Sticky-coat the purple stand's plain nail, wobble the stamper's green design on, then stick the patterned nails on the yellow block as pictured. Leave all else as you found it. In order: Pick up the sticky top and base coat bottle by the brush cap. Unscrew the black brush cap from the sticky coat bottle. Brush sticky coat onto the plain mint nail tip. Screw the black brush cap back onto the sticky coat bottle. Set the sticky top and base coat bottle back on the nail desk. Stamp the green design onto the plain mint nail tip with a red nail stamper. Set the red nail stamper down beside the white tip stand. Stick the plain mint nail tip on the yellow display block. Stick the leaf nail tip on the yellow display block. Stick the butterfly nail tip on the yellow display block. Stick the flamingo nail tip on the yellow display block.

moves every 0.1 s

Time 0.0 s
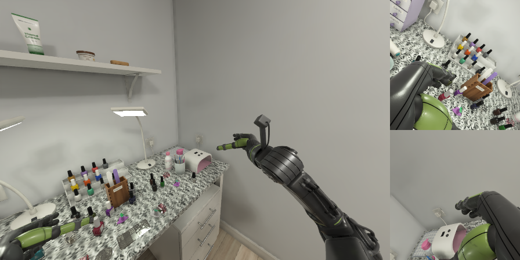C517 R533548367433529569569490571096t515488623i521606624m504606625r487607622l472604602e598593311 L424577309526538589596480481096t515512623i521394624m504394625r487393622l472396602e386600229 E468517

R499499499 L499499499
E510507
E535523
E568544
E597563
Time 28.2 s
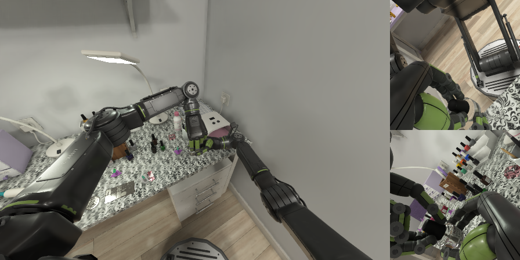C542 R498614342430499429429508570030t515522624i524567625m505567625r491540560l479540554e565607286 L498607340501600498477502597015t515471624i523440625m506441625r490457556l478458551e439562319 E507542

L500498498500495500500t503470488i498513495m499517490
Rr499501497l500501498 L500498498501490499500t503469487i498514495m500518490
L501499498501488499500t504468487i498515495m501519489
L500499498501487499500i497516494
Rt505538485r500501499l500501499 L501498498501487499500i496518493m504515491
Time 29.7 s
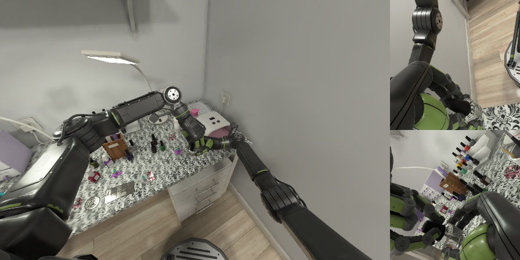C542 R498614342430499429429508570030t514522624i524567625m505567625r490543556l478542551e565607286 L498607339503600503423501563011t510470624i522441625m504446623r490457556l478458551e419565314 E507542

L500499499500487500500t511468486
L500499499500487500500
Rt506537486 L500499499500488500500
L501499499500493500500t514468486i498516493e496496499
hold
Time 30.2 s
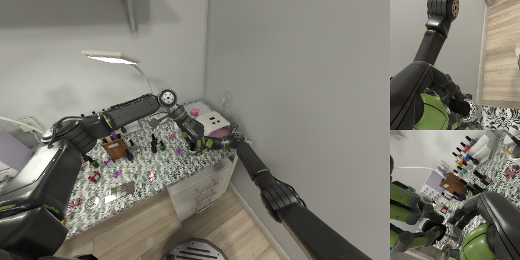C542 R498614342430499429429507570030t514522624i524567625m505568626r490543556l478542551e565607286 L498607339503600504412501547011t508469623i522442625m504445623r490457556l478458551e415565312 E507542

hold
Lt516469486i497517492
hold
hold
L500499498501494500500
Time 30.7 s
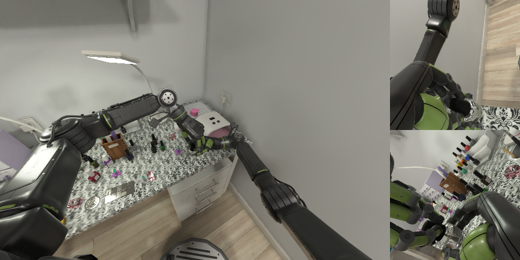C542 R498614342430499429429507570030t514522624i524567625m505567626r490543556l478542551e565607286 L498607339503600504411501546010t509468623i524441625m504446623r490457556l478458551e415565312 E507542

L500499498500489501500t516468486i496519492m501513493
Rt507537486i497480493 L500499498500488501500
L501499499500488500500
L501499499500488500500t517469486i497521491m502505497
L501499498500489500500i497522490m502501500
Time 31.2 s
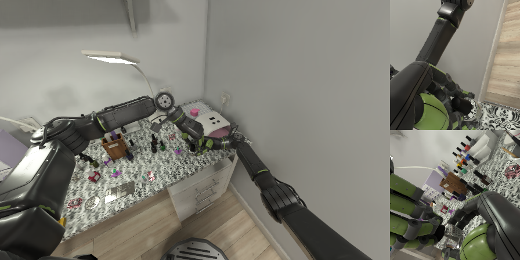C542 R499614342430499429429507570030t513522624i523567625m505567625r490543556l478542551e565607286 L498607340502600504404500527004t510467623i524440626m504455618r490457556l478458551e411564310 E507542

L501498498500493500500i496523489m501498501
Lt516469486i494523489m501497502
hold
Rt509538486 Lt515472487i502517493m500502499
Rt512540485i498484494 Lt502474488i503514495m500504499
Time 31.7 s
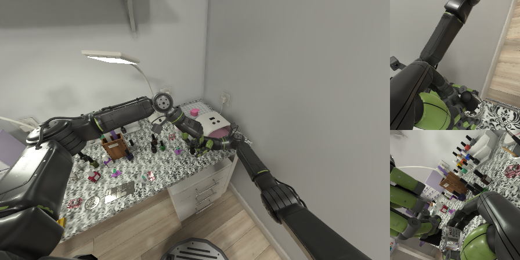C542 R498615342430499429429507570030t510520624i523564625m505566625r490543556l478542551e565608286 L498607340501600505402500521000t520458621i518448622m506454619r490457556l478458551e409564309 E507542

hold
Rt513541485m500483493 Lt495503504i503497503m501494507r500503510l501503509
Lt497506504i502494502
Lt498503501i501498500m501493504r500501505l500501504
Lt499507501i500496500m501489503r500500502l500500501
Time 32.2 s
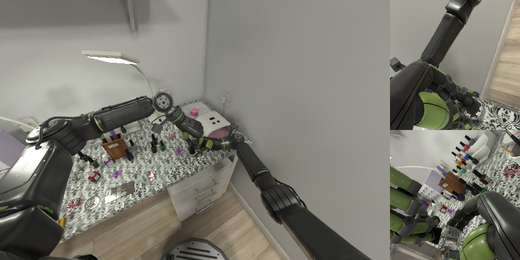C542 R498615342430499429429508570030t513520624i523564625m506565624r490543556l478542551e565608286 L498606340502600505402501521000t516457623i523443625m506455622r490459564l479461559e409564309 E507542

Lt499516501i501490500m501479503l500500501
Lt499522502i501485500m501478503
L500502497t501520502i500487500m500482501r500500501
Rt505540485i498481493m500484494 Lt503517501i500493500
Lt504511500
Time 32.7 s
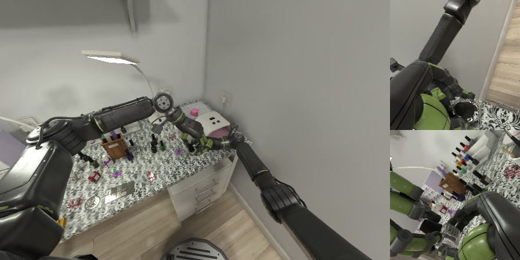C542 R498615342429499429429508570030t520521625i522567625m506565625r490543556l478542551e565607286 L498607339501600504402500522037t514480624i524427625m507429625r490460566l479461560e409564309 E507542

Rt501534488i499483494m499487495
Rt499534488 Lt500499500
Lt499496500
Rt499533489 Lt499495500
hold
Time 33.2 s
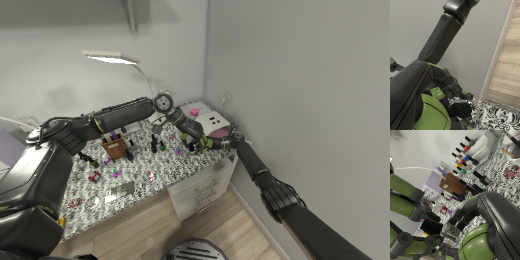C542 R499614342429499429429508570030t519521625i523567625m505565625r490543556l478542551e565607286 L498607339501600504402500521039t515481624i524427625m507427625r490460566l479461560e409564309 E507542

hold
Rt499533489
hold
hold
hold
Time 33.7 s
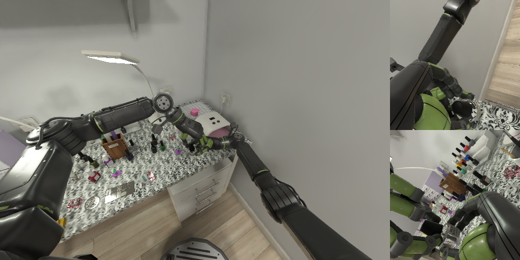C542 R498614342429499429429508570030t517521625i523567625m505566625r490543556l478542551e565607286 L498607339501600504402500521038t515480624i524427625m507427625r490460566l479461560e409564309 E507542

hold
R497499501494501502500 L497499501500510501500
R493500503487502504500 L492499502499521501500
R491501504485502505500t500533489 L491498503499525501500
R491500505485503506500 L490498503499525501500
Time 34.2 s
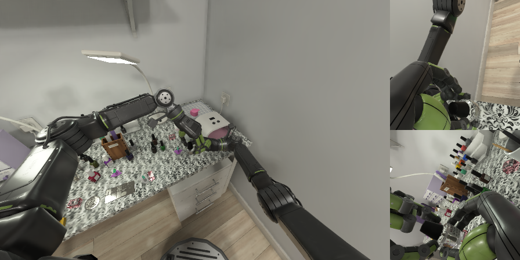C542 R496615344428484432430515570030t516521624i523567625m505566626r490543556l478542551e562607286 L495607340501600503411500545038t515480624i524427625m507427625r490460566l479461560e414565311 E507542

R491500504485503506500 L490498503499525502500e520497509
R491500503485503505500 L491499503499525502500e520495508
R492499503487502504500 L493498502499524501500e521495508
R494499502489502504500e498499501 L494499502499524501500
R496499501493501503500 L496499501499525501500
